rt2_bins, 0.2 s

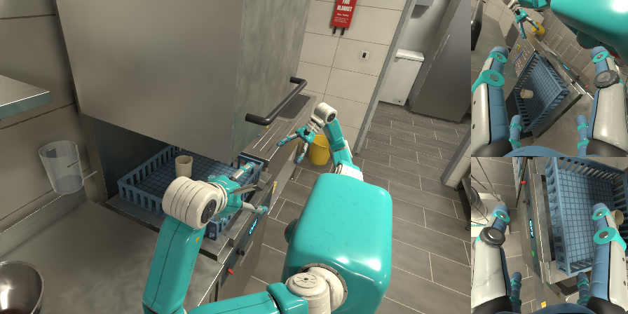R 277 -334 322, 41 49 -77, 72 -70 -6, 126, tips 0 -71 124, 73 0 123, 0 73 123, -73 0 123. L 271 228 508, -3 -85 -52, -98 11 -13, 126, tips 0 73 123, 73 0 123, 0 -73 123, -73 0 123. Camera 84 703 936, 33 -77 -54, -90 -44 8

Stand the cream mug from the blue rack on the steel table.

0 139 107 100 134 120 127 0 128 128 128 128 128 128 128 128 128 128 128 128 128 128 128 128 128 128 0 128 128 128 128 128 128 128 128 128 128 128 128
